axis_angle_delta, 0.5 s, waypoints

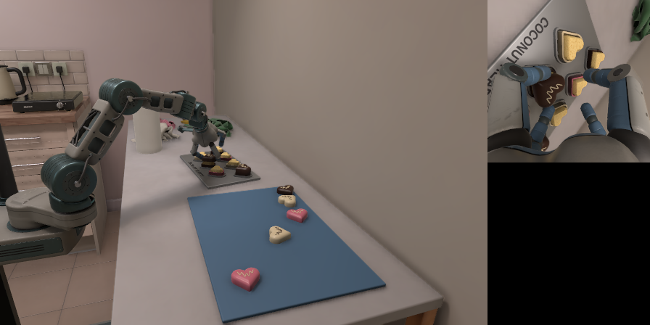R 664 266 85, 35 54 -76, 89 7 46, 78, tips 0 -52 158, 45 0 157, 0 45 157, -51 0 157. Base. Camera 394 -1010 517, 29 89 -35, 95 -30 1

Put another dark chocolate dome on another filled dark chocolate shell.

position: -0.1 0.1 -1.4; rotation: -0.40 0.80 -0.44 0.1; gripper: 6.3; thumb: 0.0 0.4 0.0; index: 0.0 0.0 0.0; middle: 0.0 0.0 0.0; ring: 0.5 0.0 0.0
base: 0.0 0.0 0.0
